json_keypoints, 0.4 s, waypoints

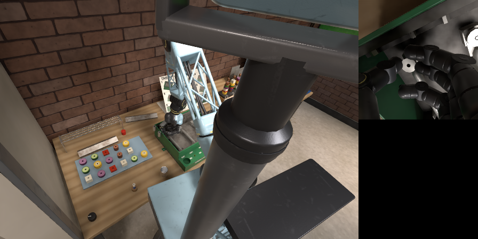R 614 -61 60, 4 13 -99, -30 -95 -13, 19, tips 0 -38 176, 30 -11 160, 0 4 170, -30 -19 145. Base. Camera -126 310 947, 63 -37 -68, -43 -90 9
{"arm": {"points": [609.6, -76.2, 178.6, 619.7, -42.5, 62.2, 608.2, -78.9, 57.1], "thumb": [0.0, -37.7, 175.9], "index": [30.3, -10.9, 159.6], "middle": [0.0, 4.1, 170.0], "ring": [-30.3, -19.4, 145.0]}, "base": [0.0, 0.0, 0.000]}

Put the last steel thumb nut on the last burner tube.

{"arm": {"points": [609.1, -75.3, 174.3, 617.0, -48.8, 56.9, 609.9, -71.2, 53.8], "thumb": [0.0, -27.8, 173.5], "index": [30.3, -11.1, 159.4], "middle": [0.0, -5.8, 165.0], "ring": [-30.3, -19.5, 145.8]}}
